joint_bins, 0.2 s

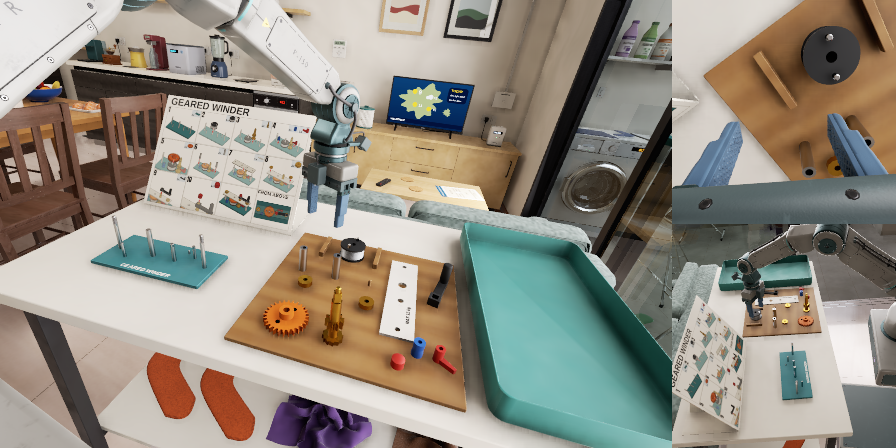R joints -7 48 -23 77 20 59 0, 668 -72 105, 0 0 -100, -33 -94 0, 70. Torso joints 525. Camera 100 -329 406, 82 33 -46, 42 -90 10

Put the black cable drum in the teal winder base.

141 141 129 108 129 135 124 162 128
